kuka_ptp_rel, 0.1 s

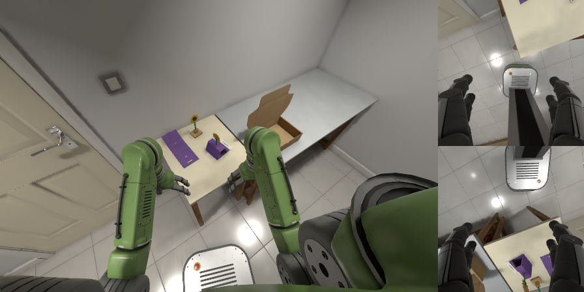R joints -4 -61 95 84 106 164 20, 343 -181 260, 0 0 -100, 0 100 0, 126, tips 18 -74 147, 18 74 147, -18 74 147, -18 -74 147. L joints -13 -52 95 76 106 164 -151, 365 127 259, 0 0 -100, 0 -100 0, 126, tips 18 74 147, 18 -74 147, -18 -74 147, -18 74 147. Torso joints 774. Base. Camera 102 -17 853, 59 -12 -80, -20 -98 0

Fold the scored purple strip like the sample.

R: PTP_REL {A1 0.11, A2 0.12, A3 -0.01, A4 -0.14, A5 0.05, A6 -0.03, A7 -0.07}
L: PTP_REL {A1 -0.06, A2 0.15, A3 0.00, A4 -0.18, A5 -0.03, A6 0.01, A7 0.04}
SET_base({forward 4.1, left 26.3, turn_left -3.42})
